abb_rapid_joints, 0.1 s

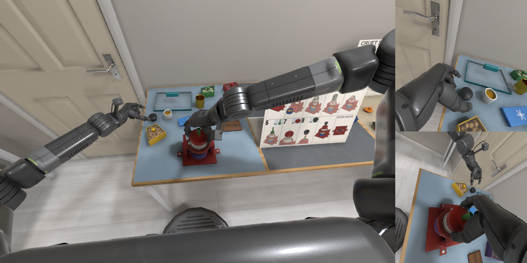R joints 108 35 -125 120 66 -29 38, 384 -39 134, 0 -1 -100, 50 87 -1, 66, tips 15 6 124, 24 87 125, 6 87 126, -10 41 66, -21 39 59. L joints 45 50 -63 88 35 -24 95, 593 211 69, 31 -70 -64, -91 -41 0, 52, tips 15 -1 124, 15 -92 126, 6 -44 74, -10 -40 66, -22 -39 60. Torso joints 377. Base. Head -5 53. Camera 66 -5 600, 59 -5 -81, -9 -100 0
T_ROB_R: MoveAbsJ [107.9,34.7,-124.7,119.8,66.5,-29.2,38.3], vmax, fine, tool0;
T_ROB_R: g_MoveTo 66.0;
T_ROB_R: Set_thumb [15.5,5.9,124.2];
T_ROB_R: Set_index [24.3,86.7,125.4];
T_ROB_R: Set_middle [6.0,87.0,125.7];
T_ROB_R: Set_ring [-9.5,40.5,65.9];
T_ROB_R: Set_little [-21.4,39.4,59.4];
T_ROB_L: MoveAbsJ [44.8,49.8,-62.6,88.1,35.3,-23.7,94.8], vmax, fine, tool0;
T_ROB_L: g_MoveTo 51.7;
T_ROB_L: Set_thumb [14.9,-1.2,124.3];
T_ROB_L: Set_index [14.9,-92.4,125.7];
T_ROB_L: Set_middle [6.4,-43.5,74.0];
T_ROB_L: Set_ring [-9.8,-40.0,65.8];
T_ROB_L: Set_little [-21.5,-38.9,59.6];
Set_torso [377.2];
Set_base [0.0,0.0,0.0];
Set_head [-5.0,53.5];

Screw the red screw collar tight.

T_ROB_R: MoveAbsJ [107.9,34.7,-124.6,119.8,66.3,-29.4,38.6], vmax, fine, tool0;
T_ROB_R: g_MoveTo 49.8;
T_ROB_R: Set_thumb [15.5,20.2,123.7];
T_ROB_R: Set_index [23.2,81.7,125.4];
T_ROB_R: Set_middle [6.0,82.0,124.7];
T_ROB_R: Set_ring [-9.5,40.5,63.9];
T_ROB_R: Set_little [-21.4,39.4,57.4];
T_ROB_L: Set_thumb [15.0,-1.3,124.3];
T_ROB_L: Set_index [15.0,-91.8,125.6];
T_ROB_L: Set_middle [6.4,-43.7,73.6];
T_ROB_L: Set_ring [-9.9,-40.3,65.4];
T_ROB_L: Set_little [-21.3,-38.9,59.7];
Set_base [0.0,-0.1,0.0];
